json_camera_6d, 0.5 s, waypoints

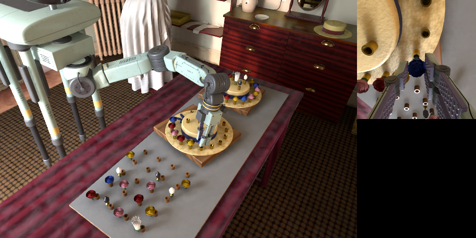R 94 78 1054, -15 82 56, 51 55 -67, 25. Base. Camera 1639, 1 -78 -63
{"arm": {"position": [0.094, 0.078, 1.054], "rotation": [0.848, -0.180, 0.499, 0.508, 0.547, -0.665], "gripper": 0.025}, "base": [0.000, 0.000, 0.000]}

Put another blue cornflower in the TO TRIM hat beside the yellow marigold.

{"arm": {"position": [0.095, 0.089, 1.063], "rotation": [0.847, -0.181, 0.499, 0.509, 0.546, -0.665], "gripper": 0.020}, "base": [0.000, 0.000, 0.000]}
